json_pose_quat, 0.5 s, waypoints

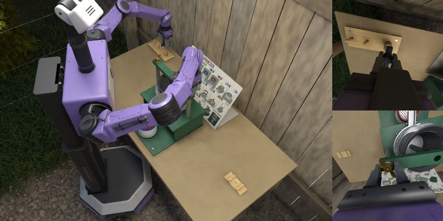R 481 -1 365, 0 0 -100, -48 88 0, 38. L 454 643 113, 0 0 -100, 45 -89 0, 25. Base. Camera 258 -854 1394, 7 59 -80, 99 -14 -1
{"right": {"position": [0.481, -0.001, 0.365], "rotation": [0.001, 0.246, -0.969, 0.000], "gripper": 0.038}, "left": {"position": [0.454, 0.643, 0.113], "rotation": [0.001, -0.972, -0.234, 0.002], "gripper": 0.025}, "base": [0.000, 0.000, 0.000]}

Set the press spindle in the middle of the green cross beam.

{"right": {"position": [0.495, -0.034, 0.410]}, "left": {"position": [0.454, 0.639, 0.171], "rotation": [0.000, -0.975, -0.220, 0.001], "gripper": 0.000}}
